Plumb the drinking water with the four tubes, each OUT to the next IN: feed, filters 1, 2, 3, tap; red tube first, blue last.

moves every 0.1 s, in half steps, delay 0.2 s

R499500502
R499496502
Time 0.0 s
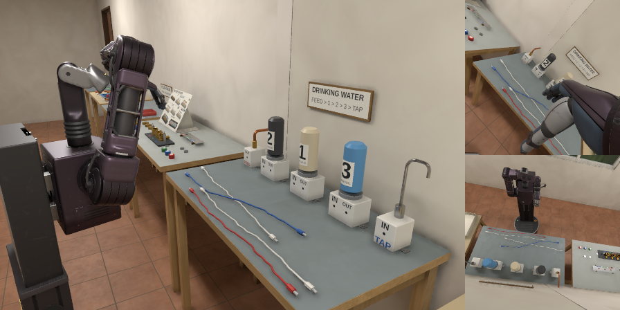C518 R425551537500600500579500561080t513490603i518589604m503590605r489590602l476588586e438508462

R499486502e500486500
R498470499e500468500
R498456499e500454500
R498444499e500450500
R499440502e498450499
R499444502e500450500
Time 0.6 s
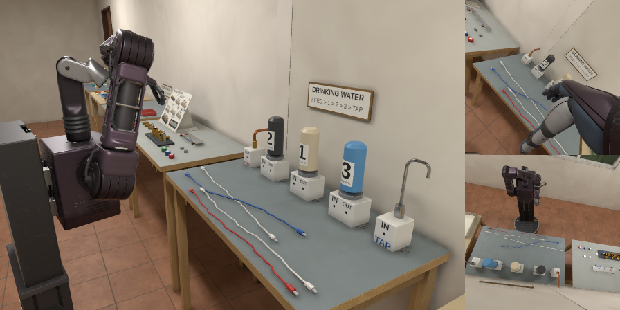C518 R425545537500600500579500561080t513490603i518589604m503590605r489590602l476588586e438501462

R499450502e500450500
R499450502e500450500
R499452502e500450500
R499452502e500450500
R497452501e500450500
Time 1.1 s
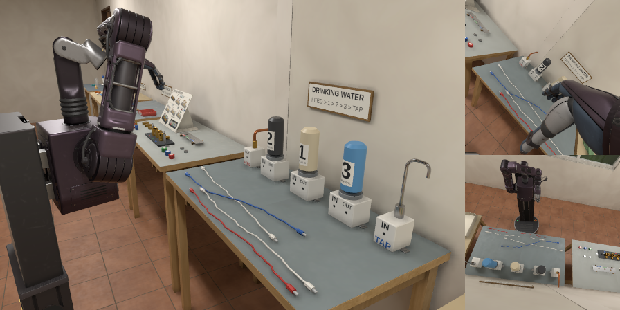C518 R425532537500600500579500561080t513490603i518589604m503590605r489590602l476588586e438490462

R499450502e500450500
R499454502e500450500
R500462500e502452501
R498478499e502466501
Re500484500
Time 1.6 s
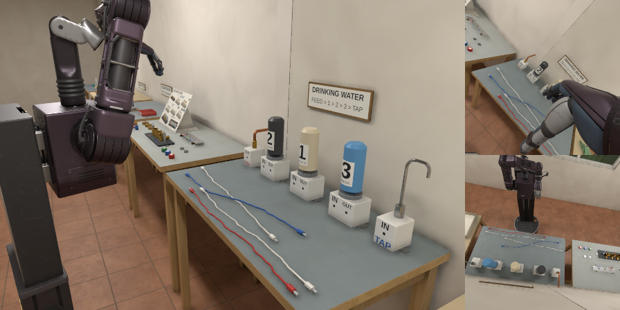C518 R425521537500600500579500561080t513490603i518589604m503590605r489590602l476588586e438478462

hold
R499498502
hold
hold
hold
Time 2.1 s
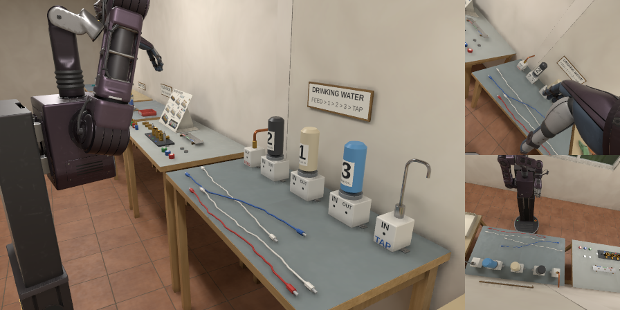C518 R425519537500600500579500561080t513490603i518589604m503590605r489590602l476588586e438476462

Ri499500500m500494500r500499500
Ri497500500m500472495r500483501l501493503
Ri496500500m501453477r501456489l503469505
Ri496500500m502457464r502447464l506449488
Rm502477467r502465456l505455464
Rm501493481r501487468l505478461
